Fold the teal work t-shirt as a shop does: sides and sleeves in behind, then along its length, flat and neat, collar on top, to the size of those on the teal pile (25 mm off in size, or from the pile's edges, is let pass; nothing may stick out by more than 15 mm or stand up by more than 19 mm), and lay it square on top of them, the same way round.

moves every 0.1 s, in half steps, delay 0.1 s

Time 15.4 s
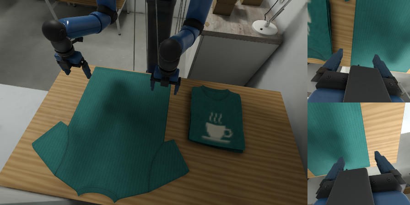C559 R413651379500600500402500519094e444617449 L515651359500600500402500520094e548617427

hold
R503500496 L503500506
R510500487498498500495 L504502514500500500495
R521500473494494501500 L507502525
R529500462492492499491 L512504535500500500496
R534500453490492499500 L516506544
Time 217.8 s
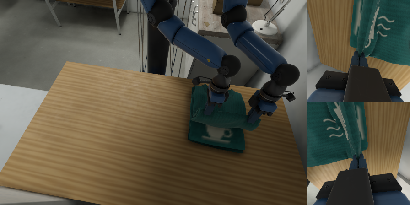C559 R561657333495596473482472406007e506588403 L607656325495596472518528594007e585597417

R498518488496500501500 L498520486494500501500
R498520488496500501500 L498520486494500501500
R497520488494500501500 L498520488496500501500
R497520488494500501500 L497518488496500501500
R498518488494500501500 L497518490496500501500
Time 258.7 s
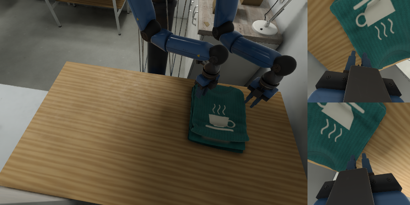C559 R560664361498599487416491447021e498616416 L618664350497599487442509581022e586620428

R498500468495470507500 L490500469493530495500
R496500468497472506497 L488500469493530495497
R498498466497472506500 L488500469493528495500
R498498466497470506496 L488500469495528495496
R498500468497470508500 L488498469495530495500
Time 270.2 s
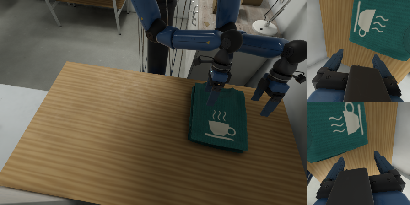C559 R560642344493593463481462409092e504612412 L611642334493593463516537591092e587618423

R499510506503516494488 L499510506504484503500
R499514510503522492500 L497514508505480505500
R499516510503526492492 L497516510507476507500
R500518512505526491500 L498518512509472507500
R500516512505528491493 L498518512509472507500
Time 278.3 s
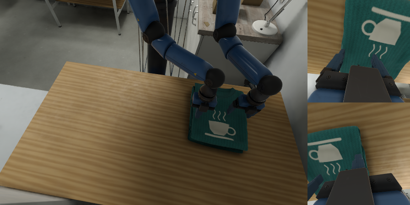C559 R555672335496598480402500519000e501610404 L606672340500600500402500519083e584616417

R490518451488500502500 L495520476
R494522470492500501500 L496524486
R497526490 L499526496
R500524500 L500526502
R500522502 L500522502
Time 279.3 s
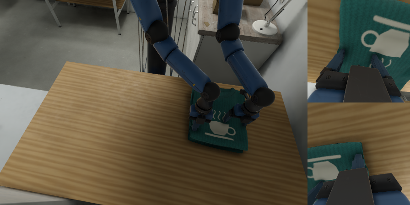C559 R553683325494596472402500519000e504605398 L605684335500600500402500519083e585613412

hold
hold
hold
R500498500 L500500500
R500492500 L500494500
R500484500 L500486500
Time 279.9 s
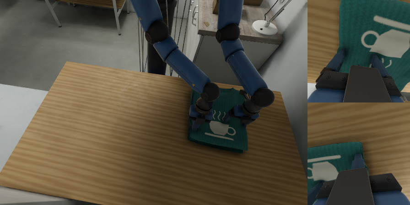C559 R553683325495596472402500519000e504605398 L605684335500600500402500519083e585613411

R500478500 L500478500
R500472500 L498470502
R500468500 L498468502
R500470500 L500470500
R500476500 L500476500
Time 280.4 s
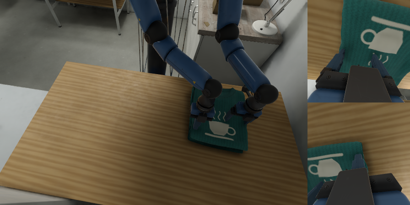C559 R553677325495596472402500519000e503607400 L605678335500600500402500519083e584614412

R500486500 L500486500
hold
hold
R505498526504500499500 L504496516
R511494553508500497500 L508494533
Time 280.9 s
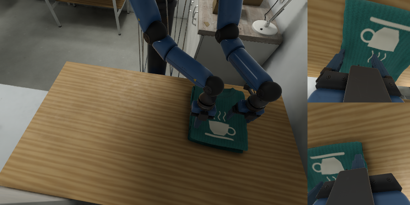C559 R553674325495596472402500519000e503607400 L605675335500600500402500519083e584614413

R510496565510500497500 L509494541
R510496563508500499500 L507494541
R512498563508500499500 L507496539
R512500561510500499500 L509500537
R511502559510500499500 L509500537
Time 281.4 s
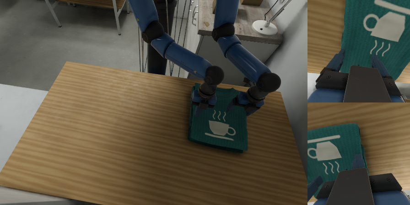C559 R556673341497598480402500518000e500612408 L607673346500600500402500519083e583618422

R512502561510500499500 L509500539
R510502561510500499500 L509502539
R510504563510500499500 L507502539
R512506561510500497500 L507502539
R512506561510500497500 L509504539
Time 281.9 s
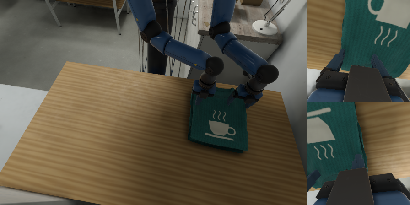C559 R559673358498599489402500519000e498616415 L610673356500600500402500519083e582621431

R512506561510500499500 L509506537
R512508561510500499500 L507508539
R512510561510500499500 L507508539
R509512557508500499500 L508510535
R506520535 L505520524
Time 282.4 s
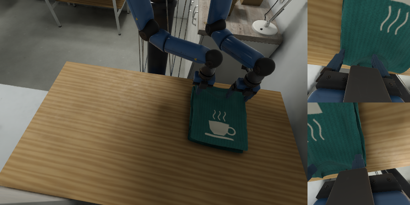C559 R562675375499600497402500519000e496618421 L612675367500600500402500519083e580624440

R502526512502500500500 L501528508
R500528500502500500500 L500528500
R500524498 L500524498
R500518498 L500518500
R500514500 L500514500
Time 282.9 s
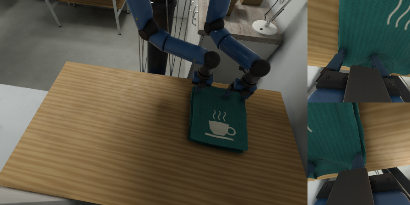C559 R563682379500600500402500519000e495618422 L613682370500600500402500519083e579624442

R500510502 L500510500
R500508502 L500508500
R500506500
L500504500
hold
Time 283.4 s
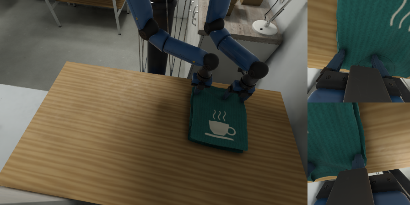C559 R563684379500600499402500519000e496618422 L613684369500600500402500519083e579624442

hold
R500498500 L500498500
R500494500 L500492500
R500486500 L500486500
R500478500 L498478500
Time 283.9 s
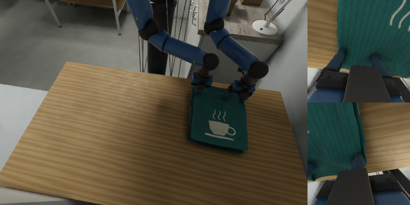C559 R563684379500600500402500519000e496618422 L613683369500600500402500519083e579624442

R500470500 L498470500
R498468502 L500468500
R498470502 L500470500
R500476500 L500476502
L500486500
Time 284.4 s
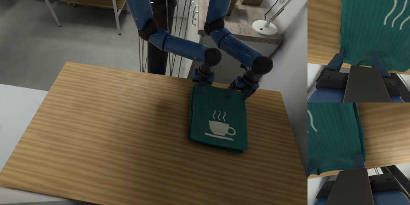C559 R563676379500600499402500519000e495619422 L612676370500600500402500519083e579624442

R500496500
hold
hold
R499496496498500500510 L501494496498500500500
R499490492498500500515 L501490492496500501503
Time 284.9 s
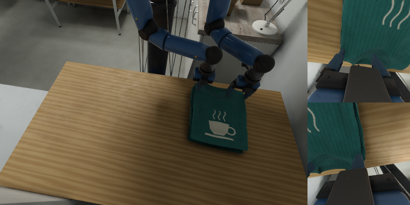C559 R563675379500600499402500519000e495619422 L612674369500600500402500519083e579624442

R500482488496500501500 L502484488496500501500
R500476484494500501528 L502478484496500501504
R499472480494500501500 L503472479494500501500
R497472478494500501519 L503470477492500503500
R497470478492500501500 L503470477492500503500
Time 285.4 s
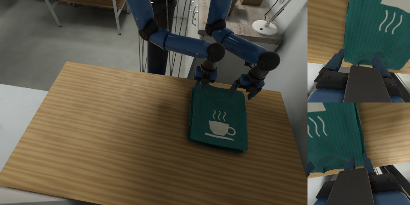C559 R563669375499600495402500519035e496618421 L613669365499600495402500519087e580624440

R499470478492500503512 L503470477492500501503
R499470478492500503500 L503470477492500501500
R497470478492500501513 L503470477494500501500
R497470478492500501500 L503470477494500501500
R497470478492500503512 L503470477492500501500
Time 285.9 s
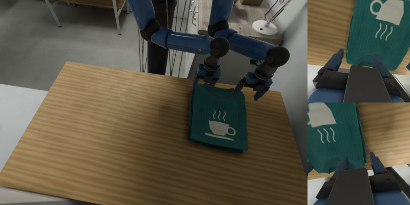C559 R562661369498599488402500519066e498617420 L614660359498599488402500519090e582623436

R499470478492500501500 L505470475492500501500
R499470478494500501511 L503470477492500503504
R497472480494500503500 L501472480492500503500
R498476482494500503504 L504474481494500501500
R500482486494500501500 L502480486496500501500
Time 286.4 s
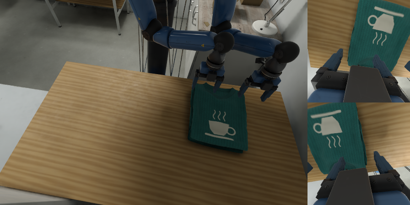C559 R562653363496598481402500518094e500616418 L615653352496598481402500519094e584622432

R499486492 L501488490
L499494496498500500500
R500498498
R500500500
hold
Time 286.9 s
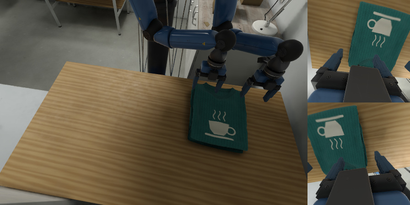C559 R562650361496598479402500518094e501615417 L615650351496598479402500519094e585621430

L500498500
R500490500e500490500 L500490500e500488500
R500474500e500472500 L500474500e500472500
R500458500e500460500 L500458500e500460498
R498450502e502458500 L500450500e501458496
R498450502e502460500 L500450500e502458498
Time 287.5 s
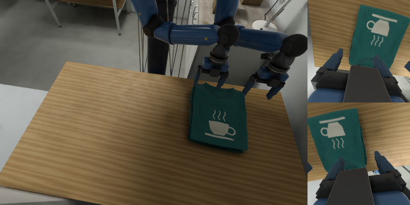C559 R562644361496598480402500518094e501610417 L616643351496598479402500519094e585616430

R500456500e500460500 L500456500e500460500
R502460500e500460500 L500460500e500460500
R500468500e498462502 L500470500e498462502
R500484500e498472502 L500484500e499472504
hold
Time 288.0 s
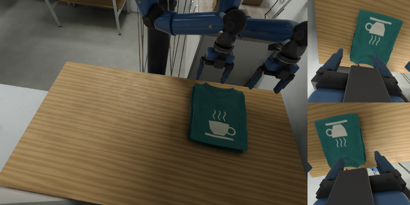C559 R562633361496598479402500518094e501599417 L616633350496598479402500519094e585605430

hold
hold
L500498500
hold
R500506500e500508500 L498506502e500508500
R500520500e500522500 L498520500e500522500
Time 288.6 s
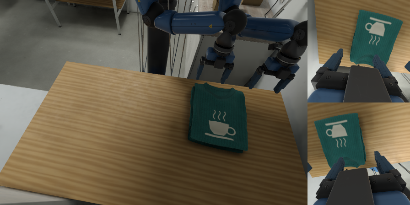C559 R562633361496598480402500518094e500597417 L616633351496598479402500519094e585603430

R498536500e500536500 L500536500e500536500
R500548500e498542502 L500548500e500542502
R500552500e498544502 L500552500e498542502
R500544500e500542502 L500544500e500540500
R500540500e500540500 L500540500e500540500
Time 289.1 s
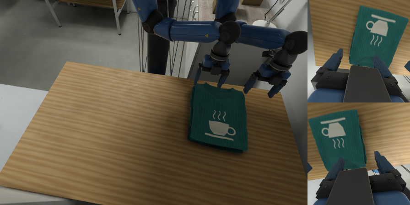C559 R562644361496598480402500518094e500607417 L615643351496598480402500519094e585612431

R500534500e500540500 L500536500e500540498
R500524500e504540498 L500526500e501540496
R500510500 L500510500
hold
hold
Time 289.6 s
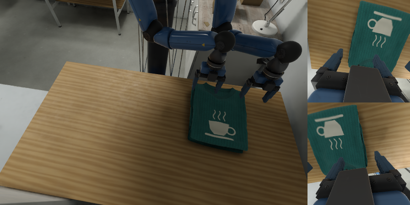C559 R562652361496598479402500518094e501617417 L615652351496598479402500519094e585622430

hold
hold
R498502502500496500500 L500502502500504500500
R498504502500492502497 L502502502500508498497
R496504502500488502500 L504504501502512498500
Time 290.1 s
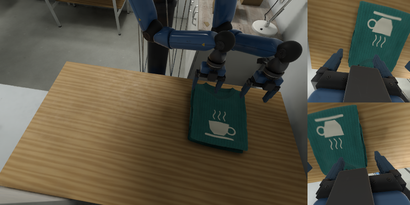C559 R561652361497598479402500517094e500616417 L615652351496598479402500520094e585622430

R497504504502484502500 L506506501501516496500
R495508505502480504497 L508508503501522496500
R495510505502476504493 L508508503501526496500
R493512507503472506500 L508510503501528496493
R491512507503470506496 L511512505501528494489
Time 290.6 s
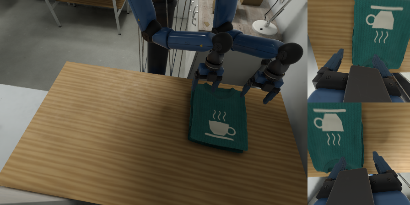C559 R560654362497598481400497500084e499617418 L617653351496598481407503537091e586622430

R491512509505470505500 L513512504499530494500
R491512509504470503496 L513514504501530494496
R491514507502470504500 L511514505501530494500
R491516507503470506496 L511514505501530494496
R491516509503468506500 L513514504501530494500
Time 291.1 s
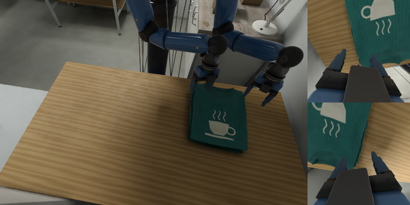C559 R558657364498598483404493472076e496619419 L621657352496599483422507562076e587622429

R491514509503468506496 L514514502501530494496
R491514509505470505500 L513516504501530494500
R489516509505470505497 L513516504501532494497
R489518509504470503500 L513516504501532494500
R489516509504470501496 L515514504503530496496
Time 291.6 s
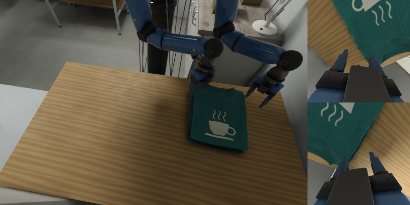C559 R555662367497599486418490444065e493620421 L624662353497599486444510582065e587621429

R489514509504470501500 L515514506503530496500
R489516511506470501497 L517516506503530496497
R488518514506470501500 L519518506506530497500
R486518514506470501497 L519516506506530497497
R485518512506470501500 L519518508505530495500
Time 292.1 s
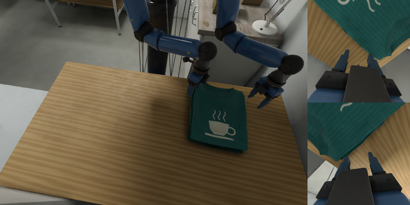C559 R552666370499600490437492423058e490621423 L629666355497600491471508595058e589620428

R487518512506470501496 L519518508505530495496
R488518514506470501500 L517518506506530497500
R489520511506468501497 L517520506506530497497
R491524509506468501500 L515522504505530495500
R493524507506472501500 L510524503503530496500
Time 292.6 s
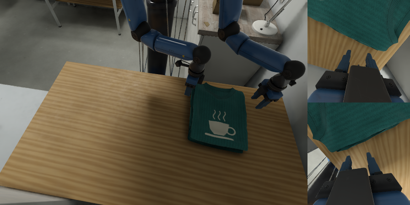C559 R549672373500600496463496407048e486623424 L634672356498600497500503600048e592619425

R495526505504478501500 L504526503504524498500
R498528502502484500500 L502528504504516498500
R500532502502492500500 L500532500
R502532500 L498534500500502500497
R504530499 L496530501500500500497
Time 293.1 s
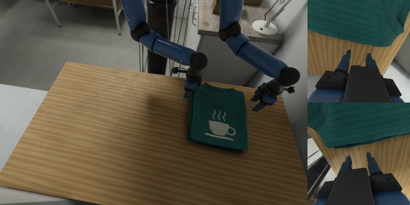C559 R548680374500600500481500402048e486623425 L635680357500600500519500598048e592619424

R504526499 L496526501
R502520500 L496520502500500500497
R502514500 L496514502498500500497
R502506500
hold
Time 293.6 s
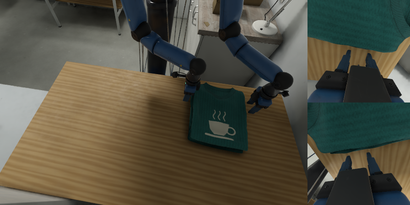C559 R549686374500600500481500402048e487622424 L634686357500600500519500598048e592619425

hold
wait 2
R504500499 L496500501
R510502499 L490502501
R512500498 L488502502
R514498496 L486500504
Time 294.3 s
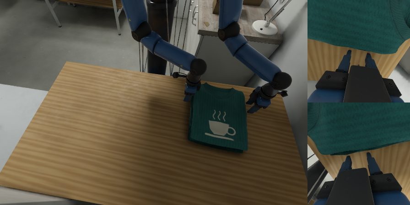C559 R550687374500600500481500402048e487622423 L633687357500600500519500598045e591619425

R514500496 L486500504
R512500498 L486500504
R512500498500500500497 L488500502
R512498498 L488498502
R508498499 L492498501
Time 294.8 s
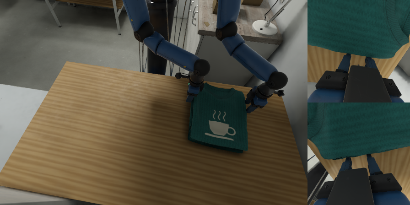C559 R553687373500600500481500402048e490621422 L630687358500600500519500598045e589620427

R504500499500500500496 L494500503
hold
hold
R496500501 L502500500
R492500501 L508500499
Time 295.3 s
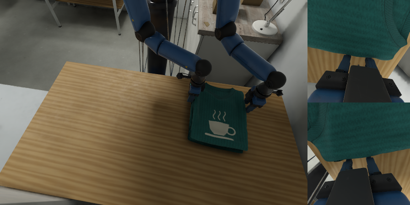C559 R554687373500600500481500402044e491621421 L628687358500600500519500598045e589621428

R488500503 L512500497
R484500504500500500503 L516498496
R482498504 L518498496
R482498504 L518498498
R486500502 L514498498
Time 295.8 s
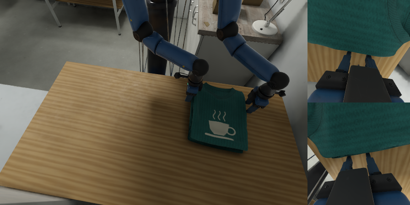C559 R551687374500600500481500402044e488622423 L632687358500600500519500598045e591620426

R490500501 L510498499
R494498501 L506498499
hold
hold
hold
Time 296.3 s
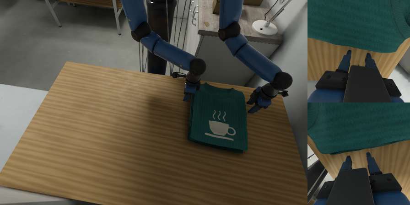C559 R549687374500600500481500402047e487622424 L634686357500600500519500598045e592619425

R500494500 L500492500
R498486500 L502486500
R496478501 L504478499
R496472502 L504472499
R496466502 L502464500
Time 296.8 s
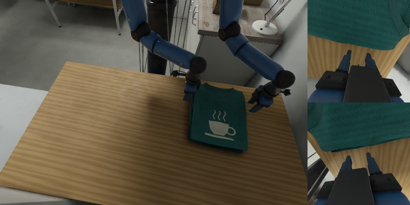C559 R548683374500600500481500402047e486623424 L635683357500600500519500598045e592619425

R498460500498500500503 L502460500500500500504
R498458500 L500460498
R500460498496500501509 L500460498496500501511
R501460494494500501500 L498460496492500501500
R503460492492500501506 L493460495492500503506
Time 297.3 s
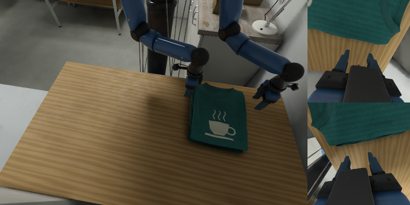C559 R548672374500600497481497402056e486623425 L635672357500600497519503598056e592619425

R507460489490500503500 L489460491492500503500
R508462485490500503507 L486462488490500501507
R510462481490500501500 L484464486490500501500
R509464479490500501506 L482464484490500503506
R513464476490500503500 L478464483490500503500
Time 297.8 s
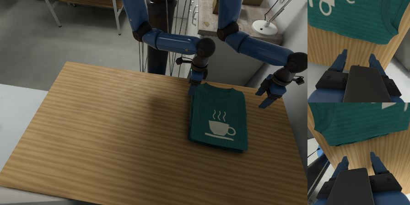C559 R550662370498599488481488403074e488622424 L632661354498599488519512598075e591620426

R515464474490500503507 L476464483490500503507
R517464472490500501500 L471464479490500501500
R518466469490498501506 L469466478490500501506
R520466467490500503500 L467468478492500503500
R520468467490500503504 L467470478492500503504
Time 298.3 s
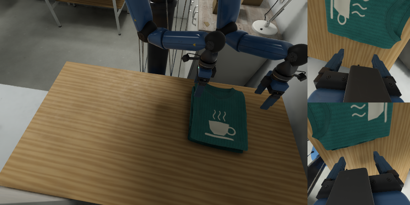C559 R554652362496598479482479404088e494619420 L624652348496598479518521596088e589620426

R518474469492500501500 L471474479492500501500
R517478474494500501500 L475478481492500501500
R512484480494500501500 L480484486
R508488487 L485488492496500502500
R505494493 L491494495
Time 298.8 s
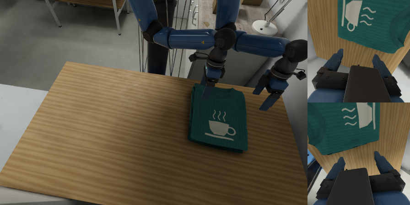C559 R559646355495596473482473406092e500616415 L617646343495596474518527595092e588620425

hold
hold
hold
R498494500 L500494500
R498482500e500484500 L500482500e500484500
R500466500e500466500 L500466500e498466502
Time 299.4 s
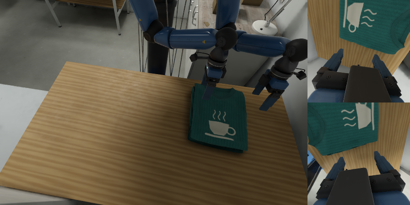C559 R559645354495596473482473406092e501615415 L616645343495596473518528594092e588620425

R500454500e502456500 L500452502e500456500
R500448502e502456500 L498446502e502458498
R500450502e502458500 L498452502e500458498
R500458500e500460500 L500460500e500460500
R498462500e500460500 L500462500e500460500
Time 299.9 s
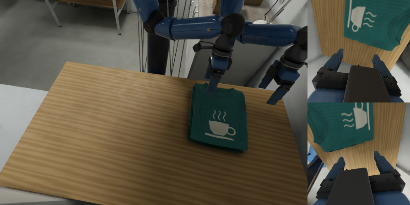C559 R559632354495596473482472406092e502604414 L616632343495596473518528594092e588609424

R500468500e498462502 L500468500e499462504
R500484500e496472502 L500484500e497472504
hold
hold
L500498500
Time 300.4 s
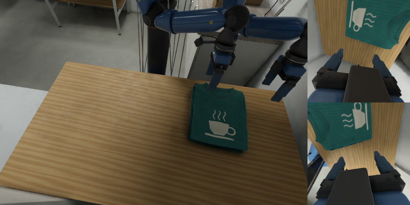C559 R559627354495596473482473406092e501596415 L616627343495596473518527595092e587601425

hold
hold
hold
hold
hold
